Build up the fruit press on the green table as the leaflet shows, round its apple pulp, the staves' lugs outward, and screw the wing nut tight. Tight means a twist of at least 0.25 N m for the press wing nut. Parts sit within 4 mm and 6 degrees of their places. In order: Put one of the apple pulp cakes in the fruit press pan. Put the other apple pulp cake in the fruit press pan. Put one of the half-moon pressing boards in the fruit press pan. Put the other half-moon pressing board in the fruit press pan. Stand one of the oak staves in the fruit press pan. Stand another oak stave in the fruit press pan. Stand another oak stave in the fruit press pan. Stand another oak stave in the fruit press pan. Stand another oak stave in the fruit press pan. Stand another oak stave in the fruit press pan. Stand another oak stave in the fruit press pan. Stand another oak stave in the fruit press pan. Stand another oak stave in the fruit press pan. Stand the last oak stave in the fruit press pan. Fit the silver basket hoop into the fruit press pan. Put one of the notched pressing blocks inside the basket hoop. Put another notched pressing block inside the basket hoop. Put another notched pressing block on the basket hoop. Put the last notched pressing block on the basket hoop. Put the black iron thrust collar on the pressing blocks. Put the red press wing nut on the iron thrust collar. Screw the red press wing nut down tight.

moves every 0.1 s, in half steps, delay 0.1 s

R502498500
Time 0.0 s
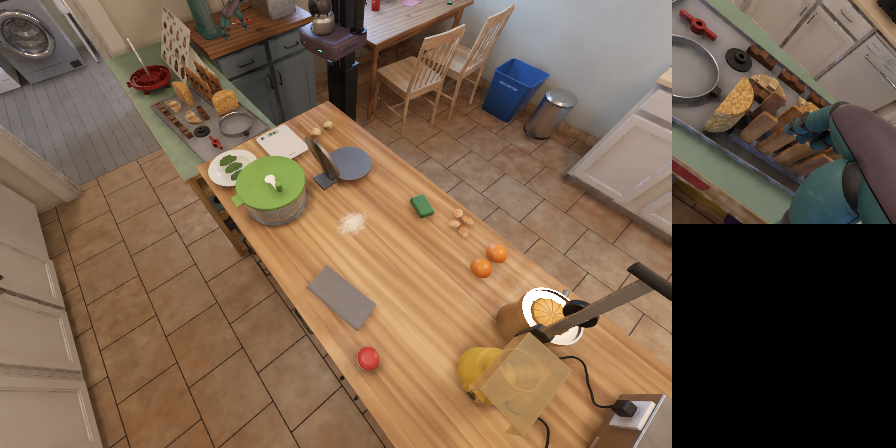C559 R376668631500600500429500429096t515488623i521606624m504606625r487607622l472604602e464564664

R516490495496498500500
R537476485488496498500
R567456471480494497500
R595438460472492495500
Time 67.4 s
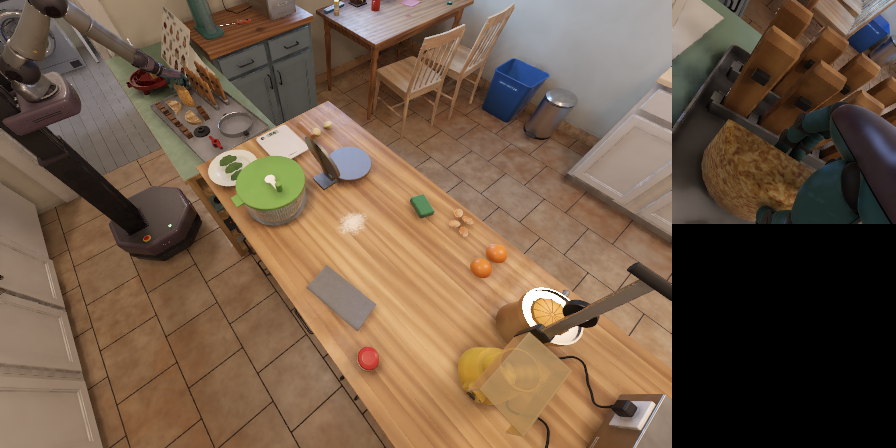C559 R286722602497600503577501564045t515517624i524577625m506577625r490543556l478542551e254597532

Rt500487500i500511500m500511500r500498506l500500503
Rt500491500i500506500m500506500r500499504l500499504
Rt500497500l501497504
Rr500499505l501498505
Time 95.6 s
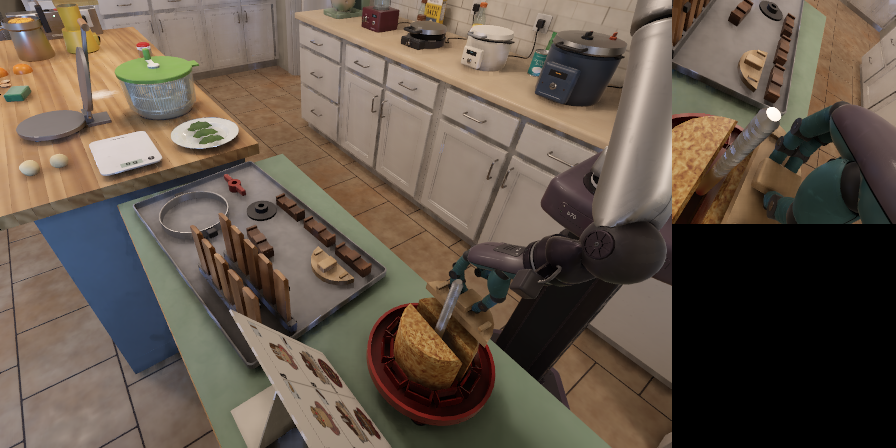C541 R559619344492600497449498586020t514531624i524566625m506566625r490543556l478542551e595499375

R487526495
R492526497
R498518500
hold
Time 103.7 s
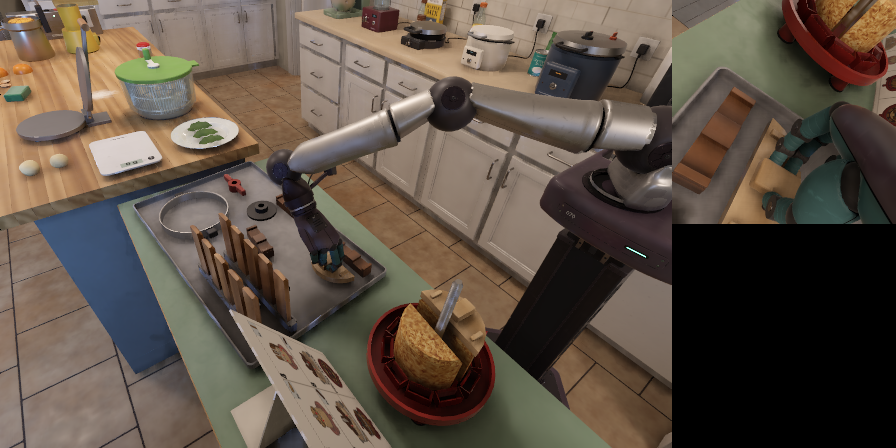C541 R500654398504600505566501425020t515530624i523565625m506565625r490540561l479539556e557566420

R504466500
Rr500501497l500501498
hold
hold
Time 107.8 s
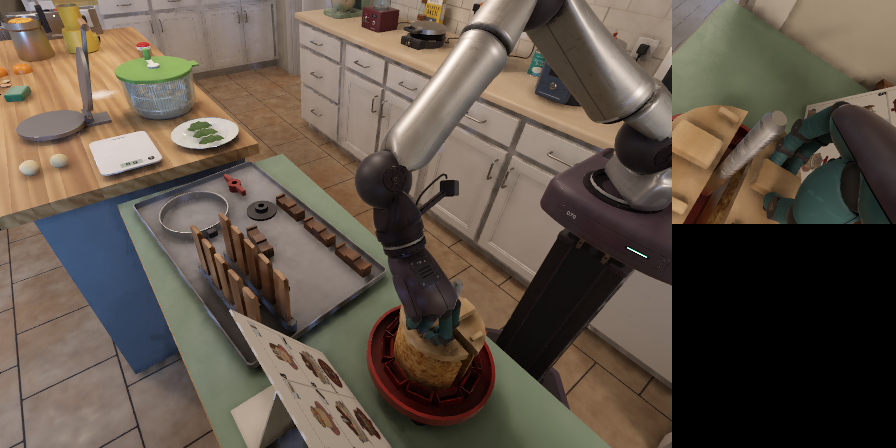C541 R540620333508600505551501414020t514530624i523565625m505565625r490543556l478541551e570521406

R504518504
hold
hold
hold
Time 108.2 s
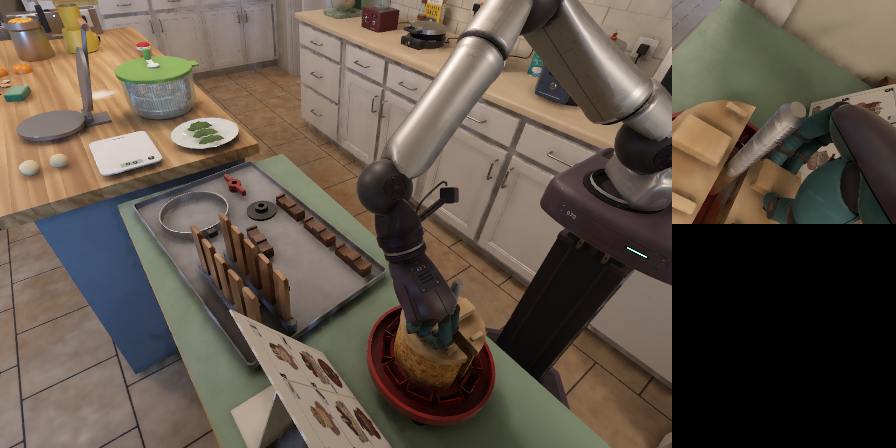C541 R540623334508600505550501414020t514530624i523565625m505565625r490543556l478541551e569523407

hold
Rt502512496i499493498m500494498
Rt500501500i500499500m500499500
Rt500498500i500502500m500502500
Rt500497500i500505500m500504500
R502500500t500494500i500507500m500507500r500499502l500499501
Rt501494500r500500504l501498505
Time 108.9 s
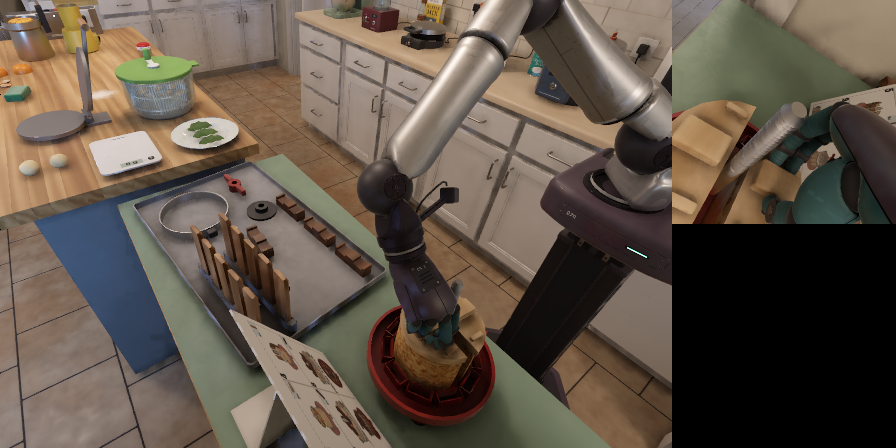C541 R540623334508600505550501414026t514526624i523567625m506567625r490543556l478541551e569523407

Rt501496500m501503500r500499504
Rr500499503
R500482502r500497504l500500502
R498454502498502500500r500498505
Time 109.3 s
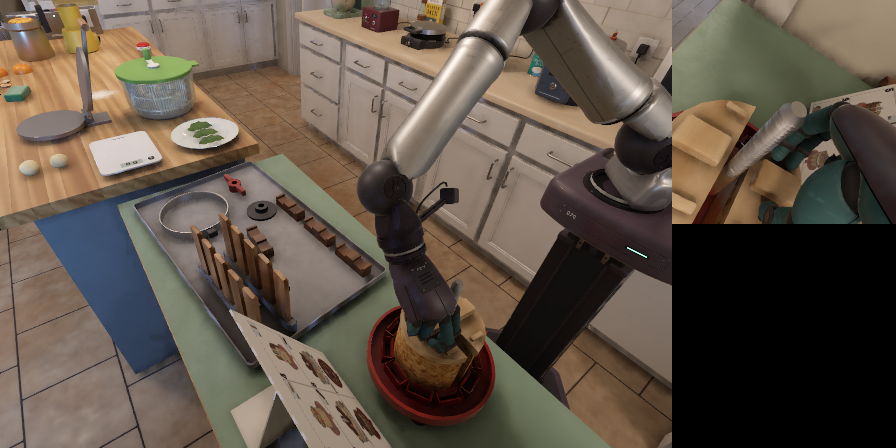C541 R540623334508600505550501414036t515521624i523573625m506573625r490542561l479539556e569522407

R487438507498508500500r500499503l500500502
R471442517498520502500r500500502
R441462532500540502500l500500502
R404482547498562504500
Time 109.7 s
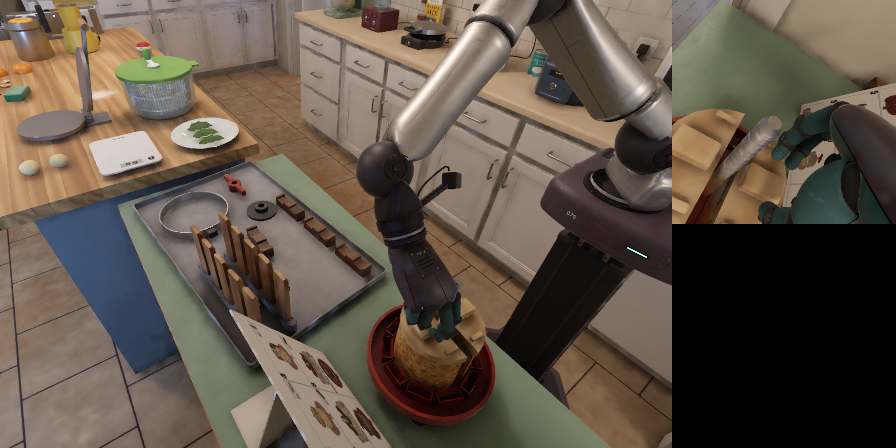C541 R538616335508600504547500412036t515521624i523573625m507573625r490540565l478539558e572519408

R375500560498580504500
R358512569499592506500l501500501
R350518574499596508500
R348520574501598508500
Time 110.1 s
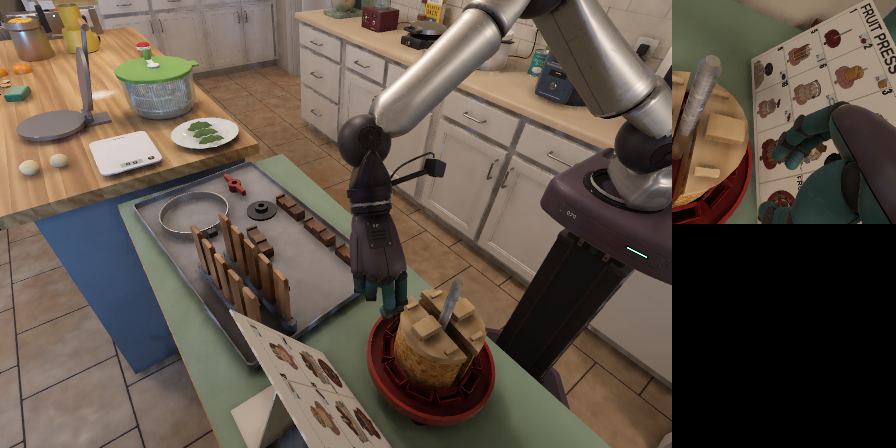C541 R520614343507600501509500400036t515521624i523573625m507573625r490540566l478539559e573518413

R348522574501598508500
R348526572503600508500
R361530565503590508500
R386532553503574508500
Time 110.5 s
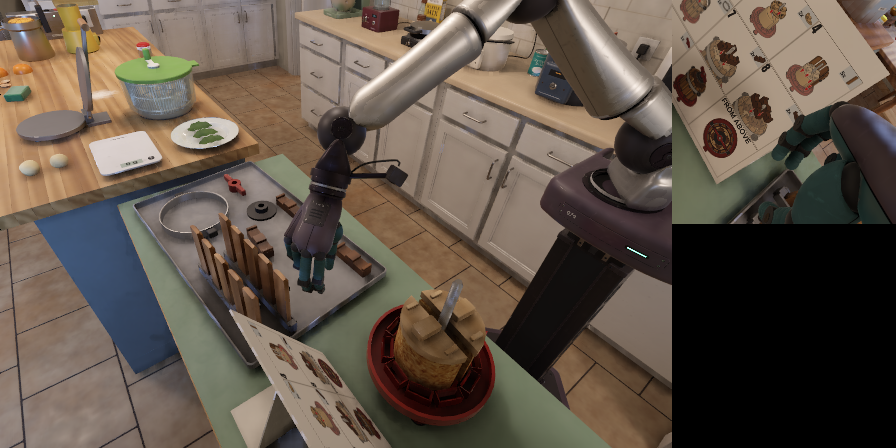C541 R495618355503600499455500411036t515521624i523573625m507573625r490540566l479539559e572520412

R423528535503552506500
R458518520
hold
hold
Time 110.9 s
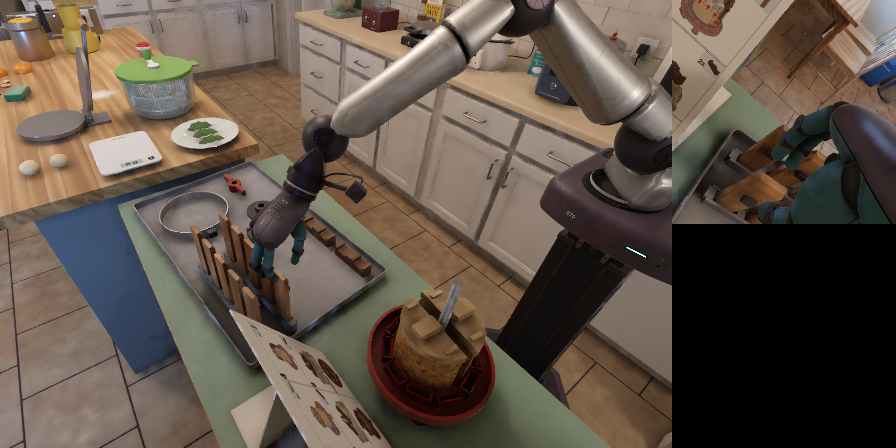C541 R480623363501600499428500431036t515521624i523573625m507573625r490540566l479539559e568523407

hold
hold
hold
hold
R502514500500502500500t500505500i500495500m500495500
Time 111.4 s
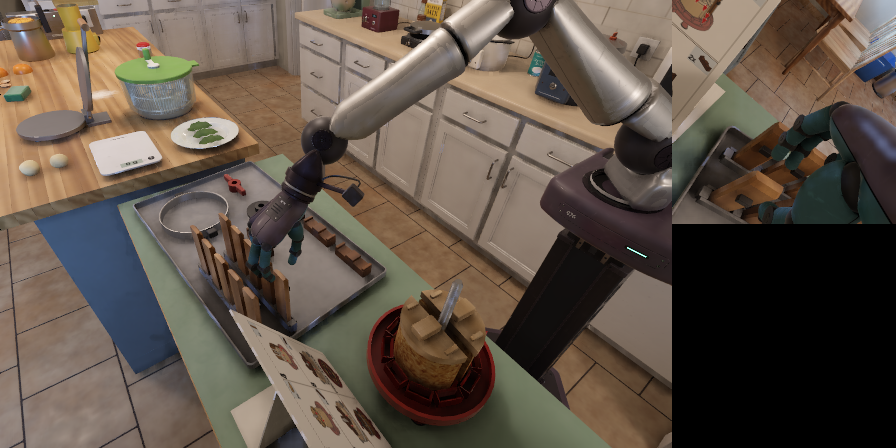C541 R479624363500600500426500432036t515521624i523573625m507573625r490540566l479539559e568524406

R502530500
R502544500i500495500m500495500
R502544502t500504500i500496500m500497500
R502532502t501505499i500497499m500497499
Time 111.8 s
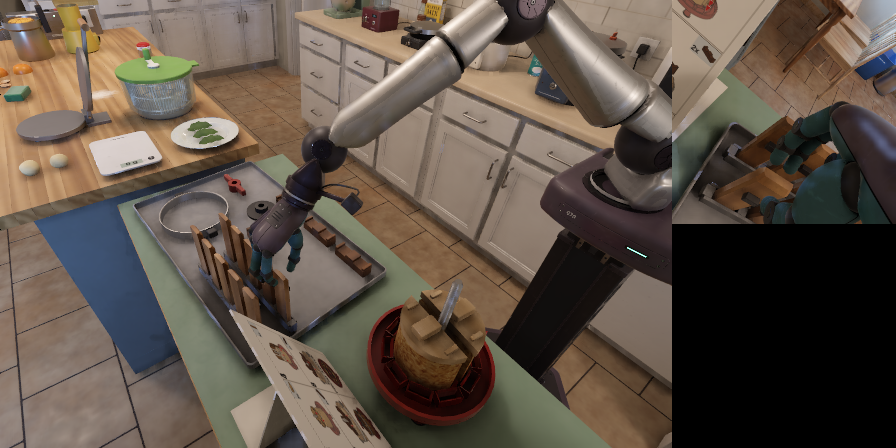C541 R479629363500600500426500433026t515526624i523567626m507567625r490540566l479539559e567526406

Rt500502500i500499500m500499500
Rt501507498i500496499m500496499r500500499l500500499
Rt500498500i500501500m500501500r500500501l500499500
Rt500507499i500496499m500496499r500500499l500500499
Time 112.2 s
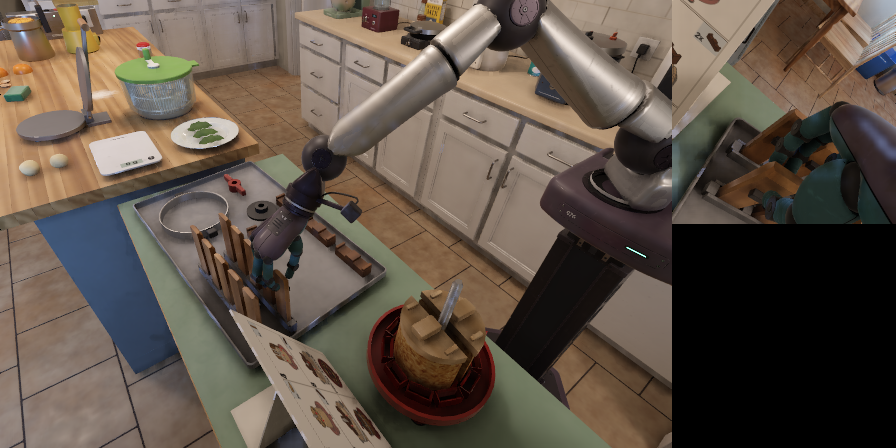C541 R479632363500600500426500433017t516531623i523563625m507564624r490540566l479539559e565528407

Rt499497502i500502501m500502501r500500501l500500501
Rt499501501i500497501m500497501
Rt500502501i500497501m500497501
Rt500505500i500494500m500495500
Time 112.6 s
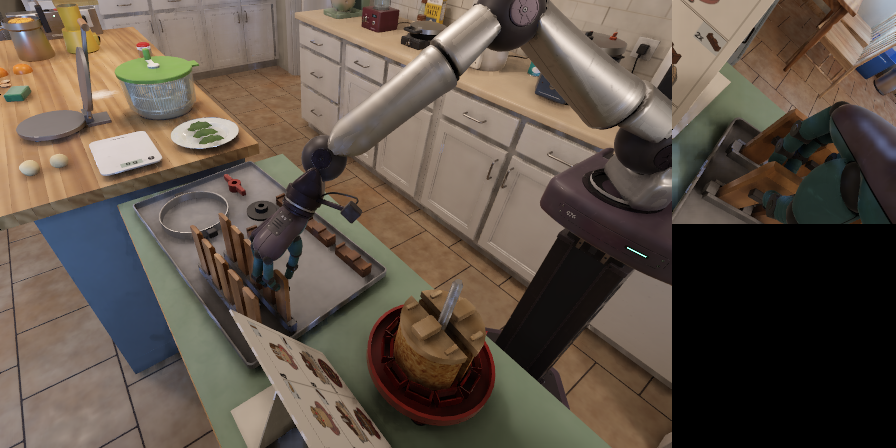C541 R479632363500600500426500433016t515531624i524563626m507563625r490540566l478539560e565528407

Rt500505500i500494500m500495500
Rt500505500i500494500m500495500
Rt500501499i500498499m500499499
Rt501509497i499496498m499497498r500501498l501500499
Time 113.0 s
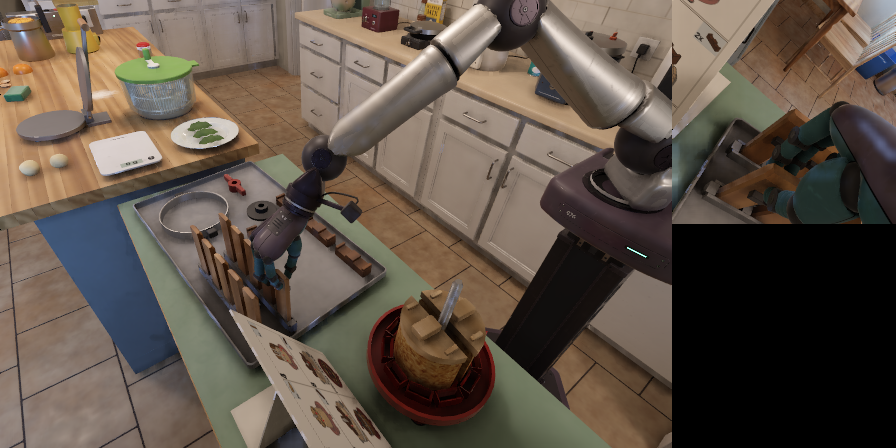C541 R479632363500600500426500433009t515534625i524558626m507558626r490540566l478539560e565528407

Rt502517494i498493497m499494497r500500497l501500497
Rt502521492i498490496m499491496r500500497
Rr500500497l501500497
R502478500i498489496r500500497l501500497
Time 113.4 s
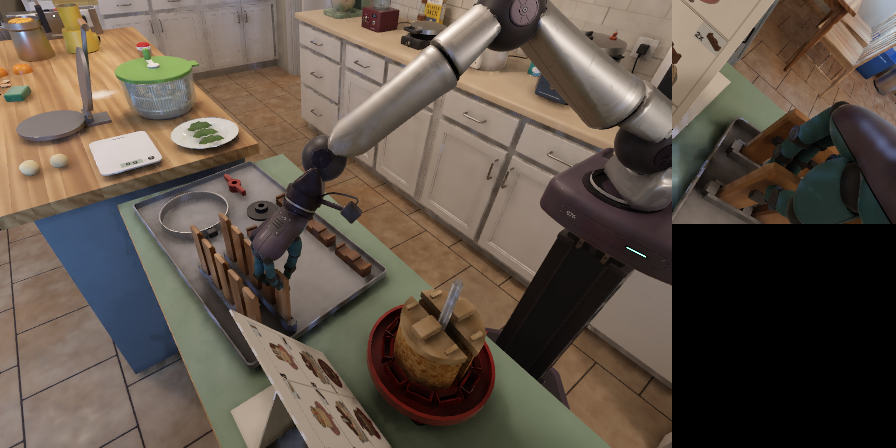C541 R479632363500600500426500433007t515536624i524557626m506558625r490540563l479539557e565528407

R504442500m500491496r500500497
R512412495500506502500r500500497l500500498
R525396486500516500500
R549394465502532500500r500501497l500501498
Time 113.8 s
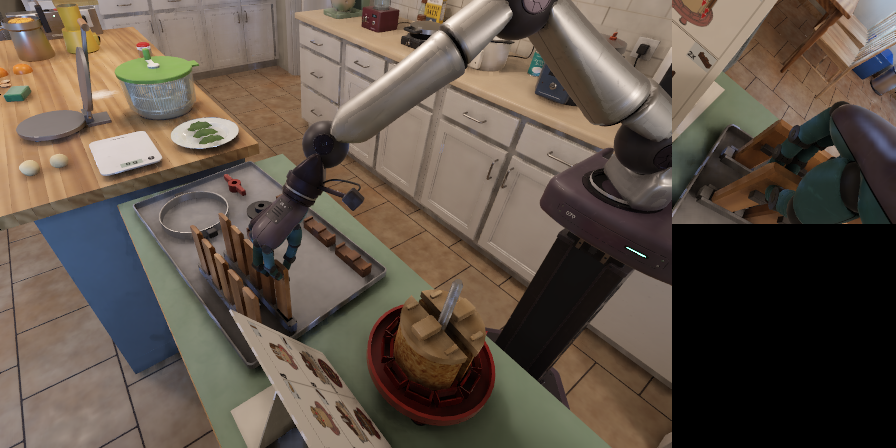C541 R480621362500600500424500435006t515536624i524557626m507558625r490540560l479539554e570521405

R577398443502550500500
R599406425502562500500e621388358
R607416418500566500500r499501499l500501499e631406353
R605426416500564502500e633430357
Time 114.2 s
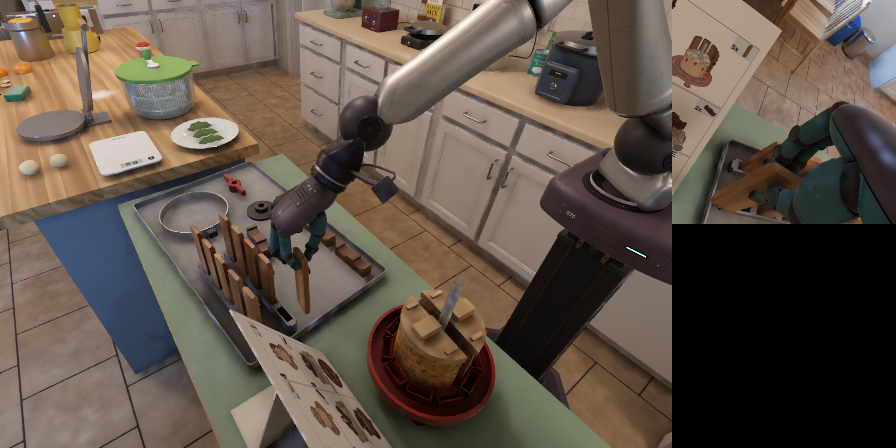C541 R491608353500600501410501457006t515536624i524557626m507558625r490541558l479540552e582507391

R603432416500560502500e632452367
R602438412500558500500r500501499l500501499e630468384
R606438408500560500500e624478406
R613434401500566502500e619484423
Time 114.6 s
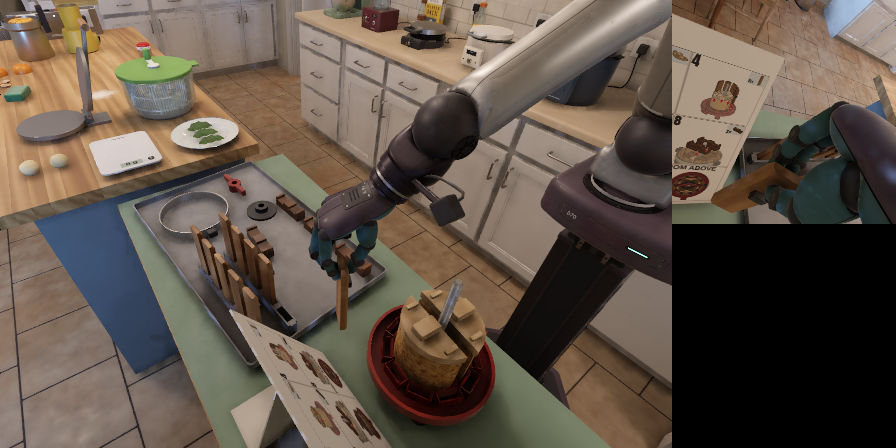C541 R508597339501600500401501489006t515536624i524557626m507558625r490542557l478542551e603497369

R619436399502570502500
R621446398502574502500
R622472402502576502500
R622512406502580502500
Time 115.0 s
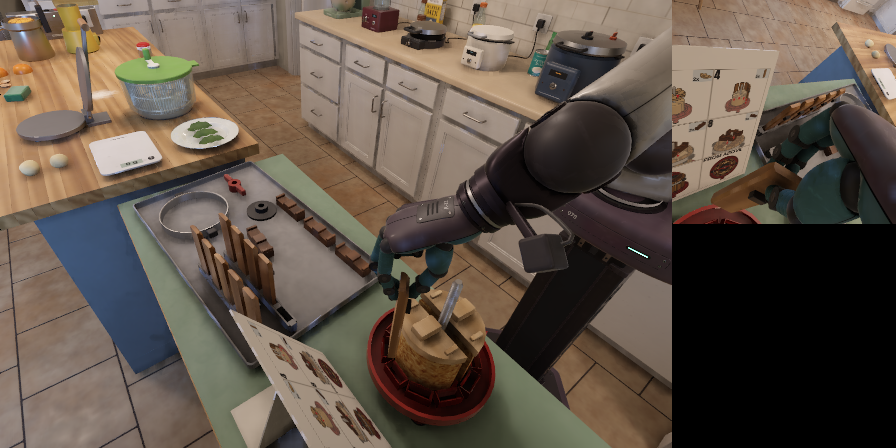C541 R527588322501600500404501528006t515536624i524557626m507558625r490542556l478542551e621495357

R621548419502586500500
R617570435502594500500
R601578465502598500500
R577578503502598500500
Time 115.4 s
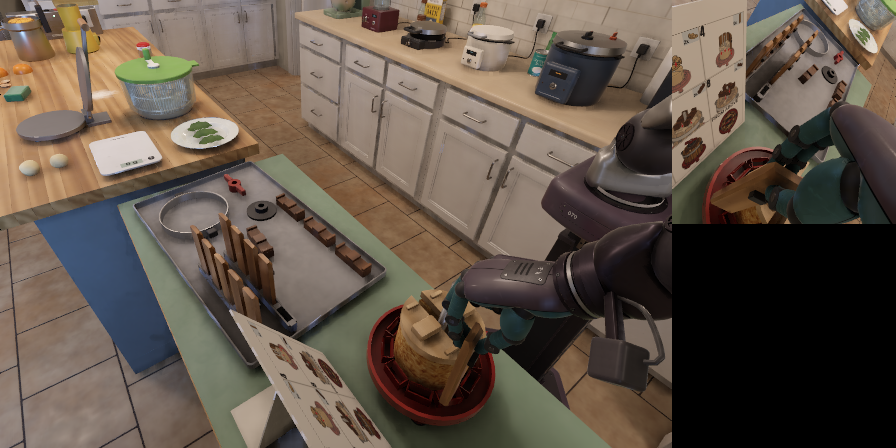C541 R547597308500600500433500575006t515536624i524557626m507558625r490542556l478542551e630505339

R548574538502590500500
R524568560502576498500
R508556560502556498500
R502534542500534498500
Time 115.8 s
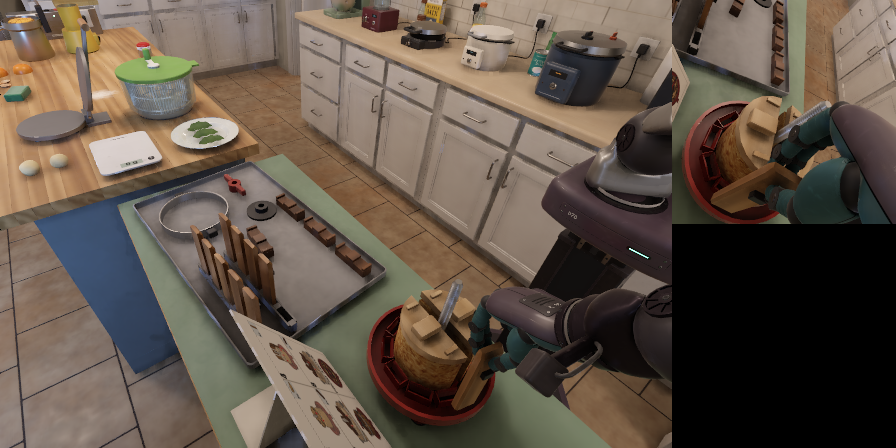C541 R553607313500600500469500595006t515536624i524557626m507558625r490542556l478542551e629511332

hold
hold
hold
hold
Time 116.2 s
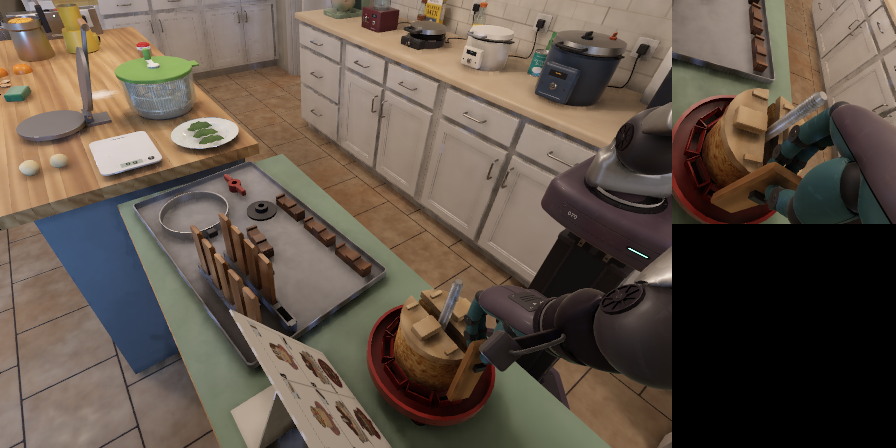C541 R553610317500600500480500598006t515536624i524557626m507558625r490542556l478542551e626513331

hold
hold
R498498504
R499498506
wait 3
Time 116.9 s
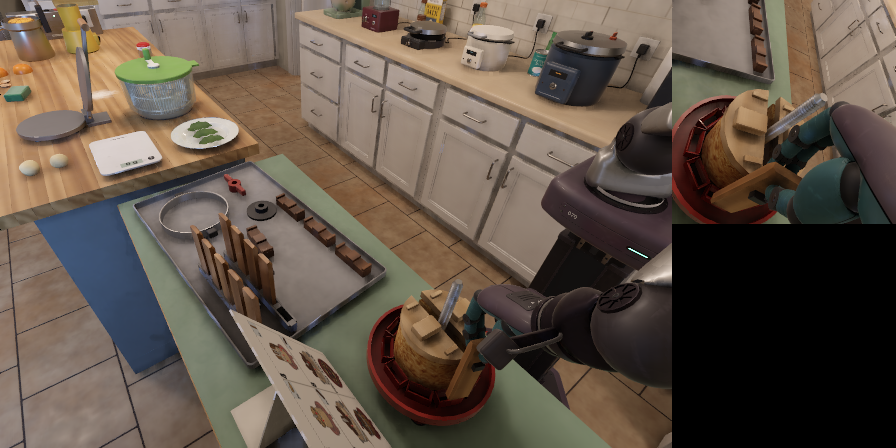C541 R553610317501600500479500598006t515536624i524557626m507558625r490542556l478542551e626513331

hold
R499506510504502502500
R498512518506506503500
R498522518
R499530512
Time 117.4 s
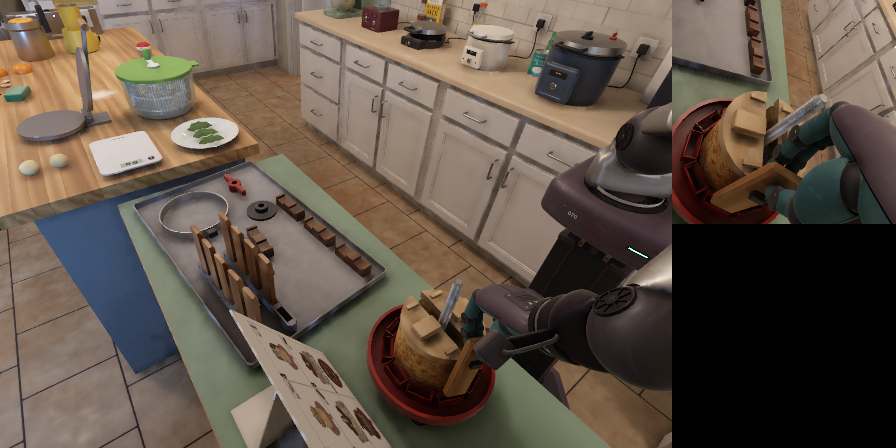C541 R553611319500600502481498598006t515536624i524557626m507558625r490542556l478542551e626514330

R501536506
R500534504
R500524504
R500512504t503519493m499490495r500501499
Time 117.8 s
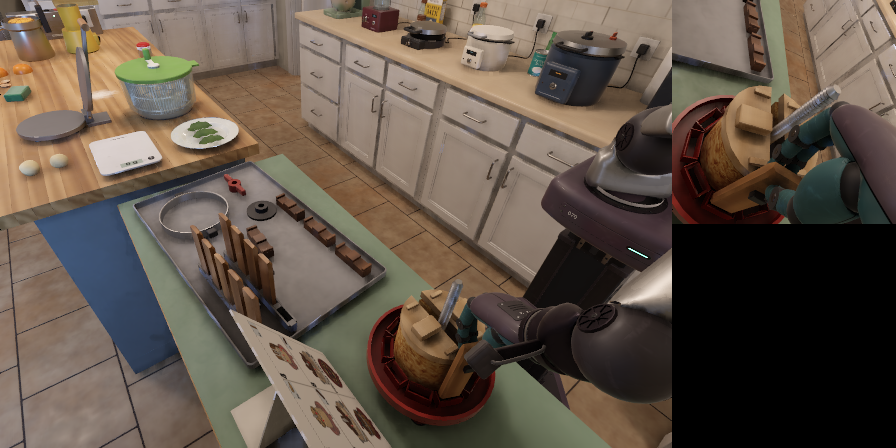C541 R553617319499600503482497598006t515536624i524557626m507558625r490542556l478542551e625517328

hold
hold
hold
R500514502
R500526502
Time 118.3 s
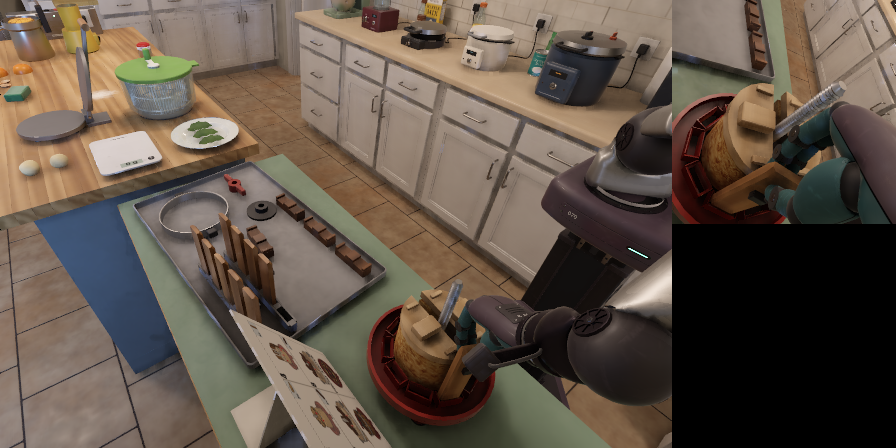C541 R553618320499600503482497598006t515536624i524557626m507558625r490543556l478542551e625518327

R500526502
hold
hold
hold
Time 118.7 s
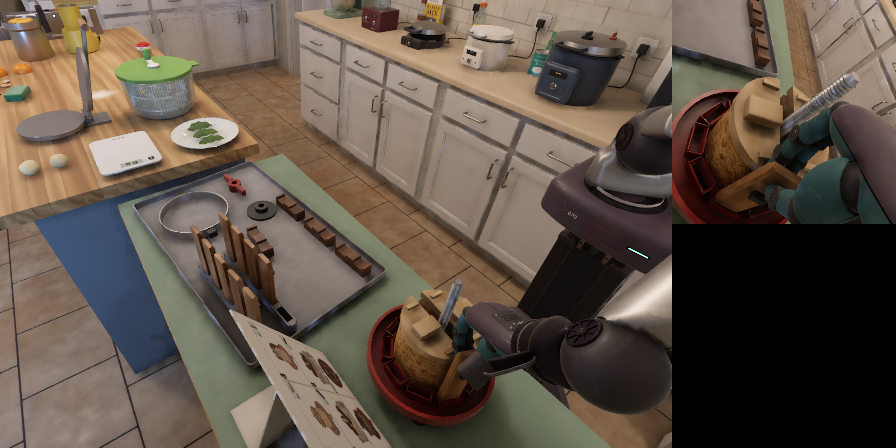C541 R553622319499600503482497598006t515536624i524557626m507558625r490543556l478542551e624520326

hold
R500500504t501510497i499494498m499495498
Rt500499500i500499500m500499500
Rt500498500i500502500m500502500
Rt500496500i500504500m500504500
Rt500494500i500508500m500507500r500499502l500499501
Rr500498506l501497503
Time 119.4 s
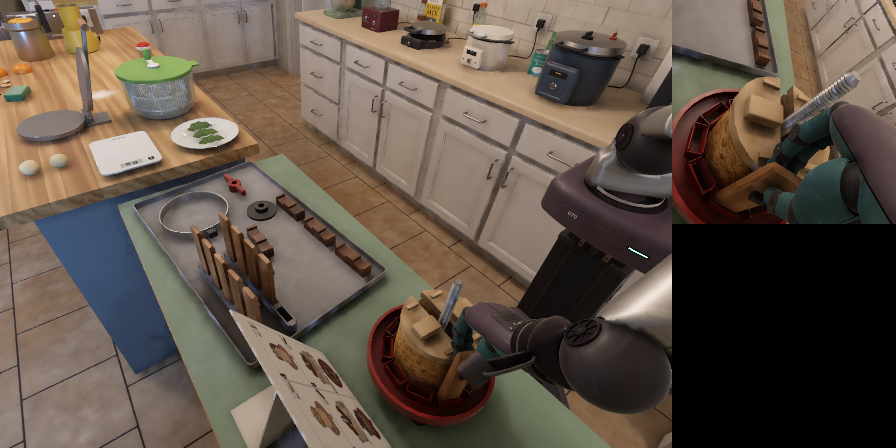C541 R553622320499600503482497598012t515533624i524560626m506560625r490543556l478542551e624520326

Rt500497500i500503500r500499504l500499504
Rr500499503l500499503
R500478502r500499505l500501504
R500442502
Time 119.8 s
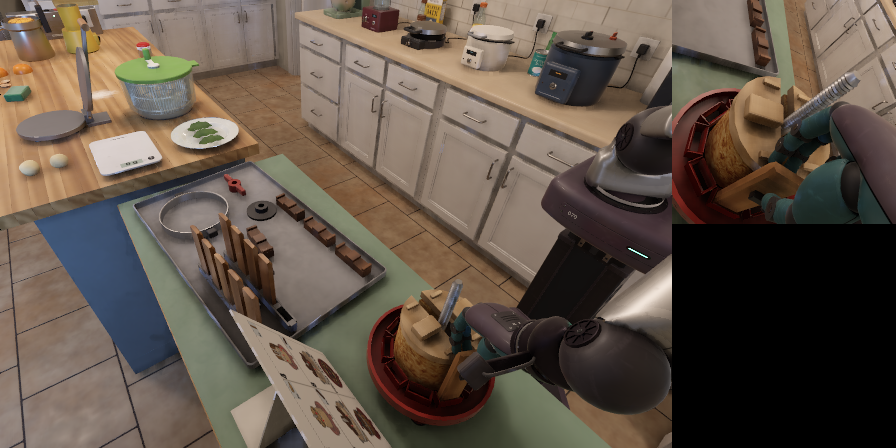C541 R553622320499600503482497598022t515528624i524565626m506566625r490541560l478540555e624520326

R498404504500498500500r500500504
R495376507500494500500l500500501
R479380512500484500500
R458410520500470498500
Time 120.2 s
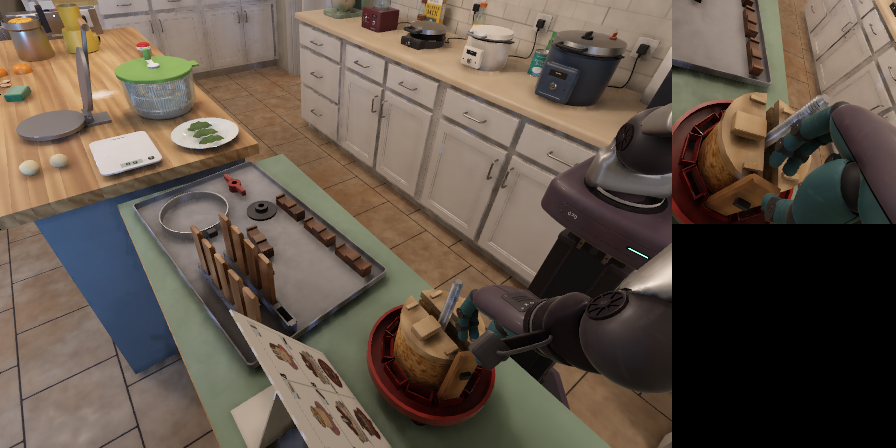C541 R552610320499600503481497598022t515528624i524565626m506566625r490540566l478541558e627514330

R427452531500450498500l501499501
R396492544500428500500
R372520552498410500500
R360536555498400500500l500499501
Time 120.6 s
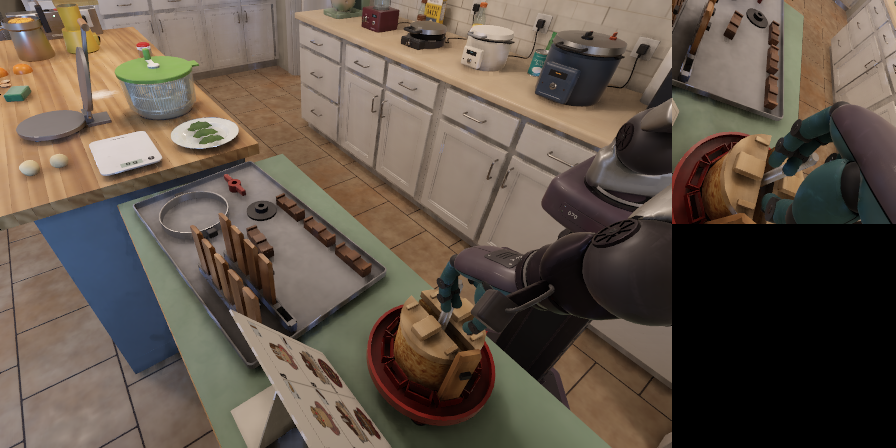C541 R542599323499600502458498591022t515528624i524565626m506566625r490540566l479540559e626508337

R357544557498396500500
R355546558498394500500
R359546557498396500500
R362544555498400500500
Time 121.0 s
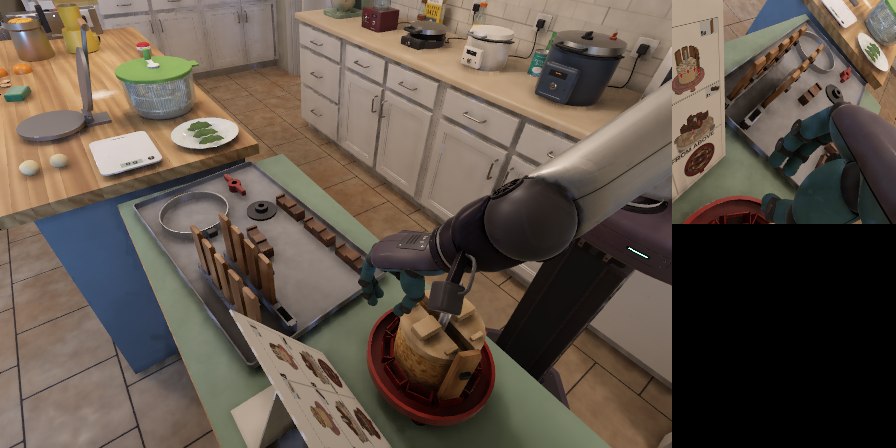C541 R516607333500600501412500547022t515528624i524565626m506566625r490540566l479539560e609505347

R368542552498406502500e363514609
R376538550496412502500e361524629
R382534547496418502500e363538649
R384534547496420502500e363558673
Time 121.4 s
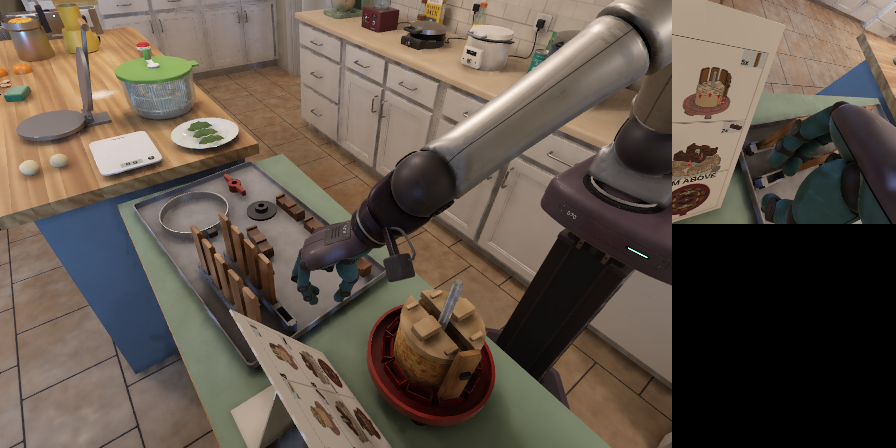C541 R498613340502600501400501502022t515528624i524565626m506566625r490540566l479539560e592507360

R382532547496418502500e363588691
R380532547496418502500
R390530546496426502500
R408528543494438503500
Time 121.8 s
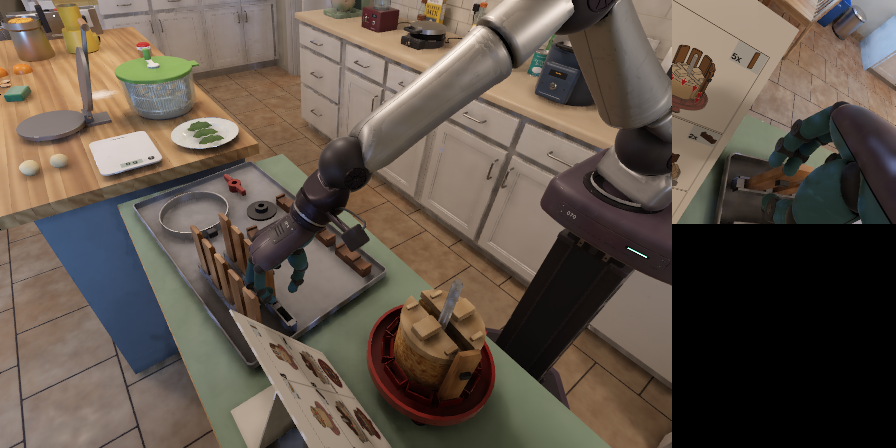C541 R479620347502600502410503457022t515528624i524565626m506566625r490540566l479539560e571519388

R441518532494460503500
R472510519
hold
hold
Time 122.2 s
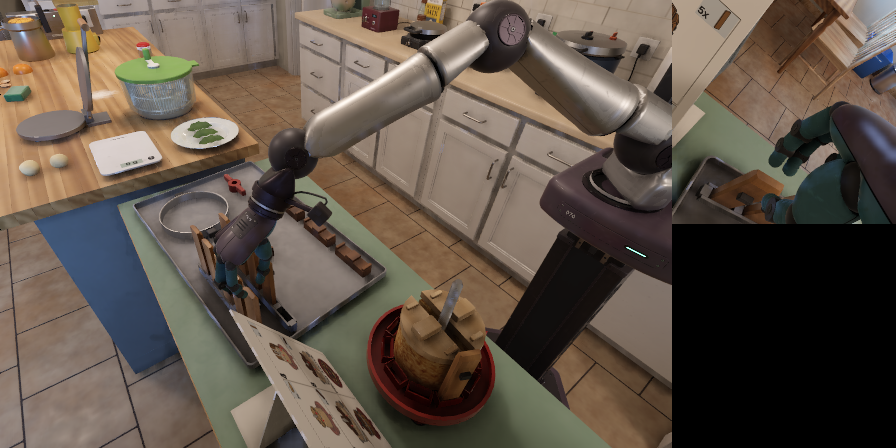C541 R467624353500600501425501434022t515528624i524565626m506566625r490540566l479539560e561536403

hold
R502502498500500500500
R502514498
R502528496500498500500
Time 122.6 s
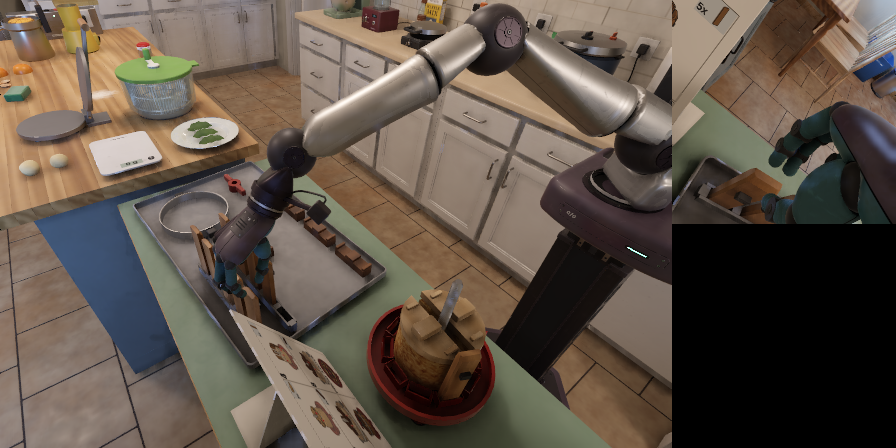C541 R467624353500600500425500433022t515528624i524565626m506566625r490540566l479539560e560537403

R502540498
R502542498
R502530500
R504516500
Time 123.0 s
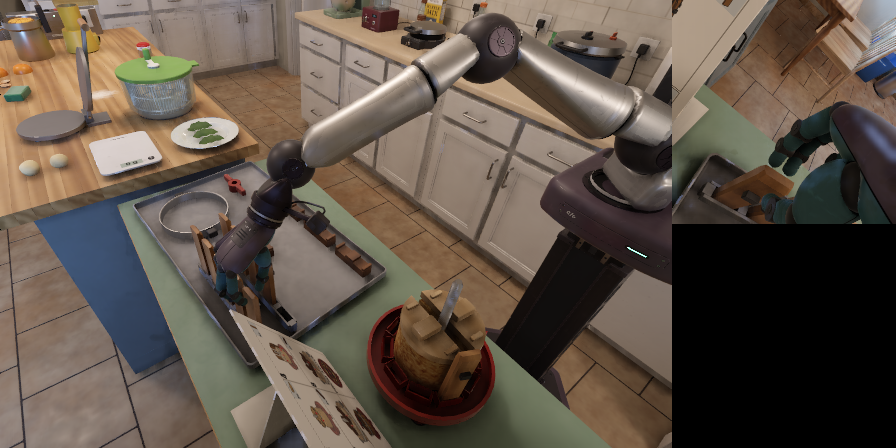C541 R466630352500600500426500433022t515528624i524565626m506566625r490540566l479539560e559541403

hold
hold
hold
hold
hold
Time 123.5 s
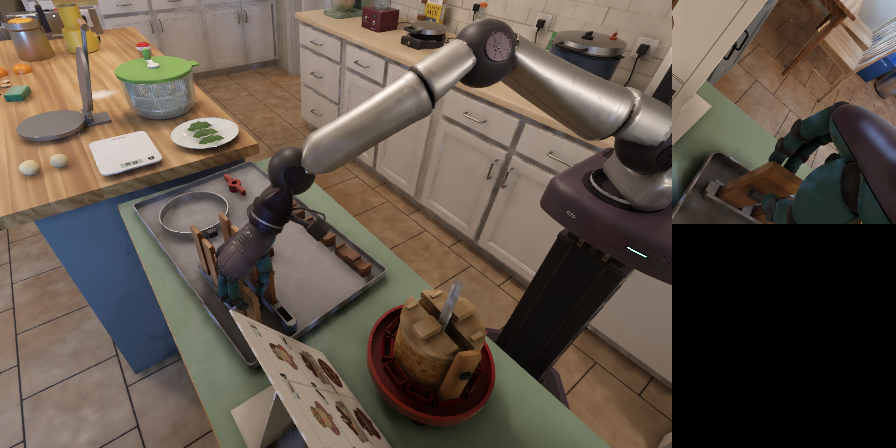C541 R466632352500600500426500433022t515528624i524565626m506566625r490540566l479539560e559541403

R504498498
hold
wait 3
Rt500505500i500494500m500495500
hold
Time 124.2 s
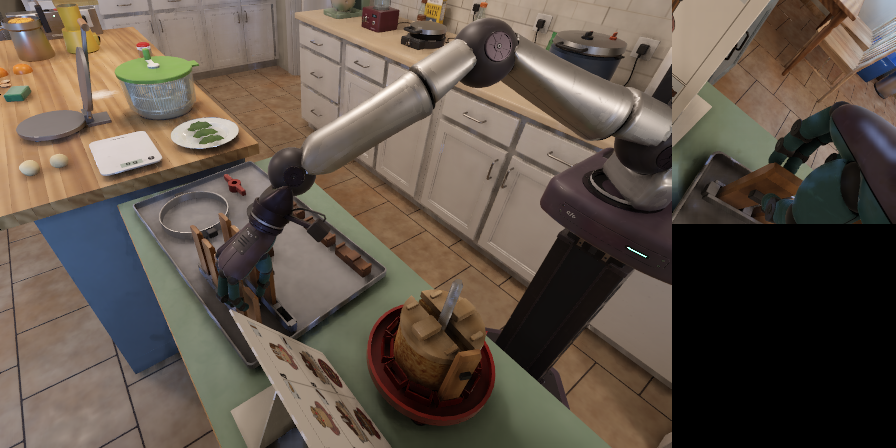C541 R467632352500600500426500433022t515528624i524565626m506565625r490540566l479539560e559541403

Rt500505500i500493500m500495500
Rt500504500i500493500m500495500
Rt500504500i500493499m500495500
Rt500499500i500498499m500495500
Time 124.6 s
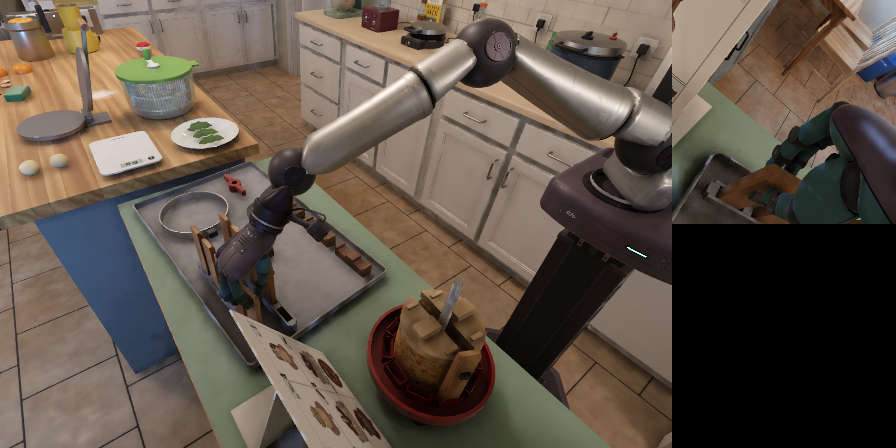C541 R467632352500600500426500433010t515533625i524557626m506559626r490540566l479539560e559541403

R504498500t500503499i499496499m500499499
Rt501511497i498494498m500497498r500500499l500501499
Rt502519494i498491497m499494497r500500497l501500497
Rt503523492i498489496m499491496l501501497
R502478500i498488496r500500497
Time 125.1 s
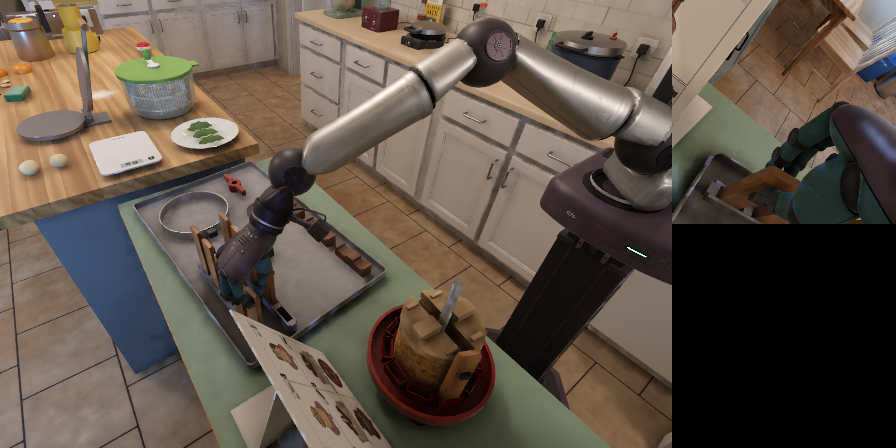C541 R467632352500600500426500433007t515534624i524555626m506557625r490540564l479539558e559541403

R502446500r500500497l501500498
R510410501500506500500i497488495r500500497l500500498
R524388502500518500500r500500497l500500498
R550378495500538500500
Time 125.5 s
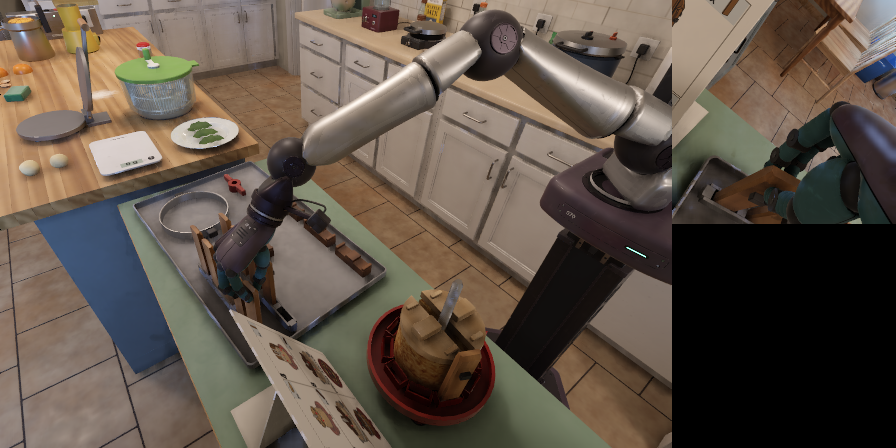C541 R467623352500600500425500434006t514534625i525555626m506557625r490540561l479540555e562533403

R579374487502562500500r500501497l500501498
R598376479502578500500
R604382474500584500500
R604402468500586502500r499501499l500501498
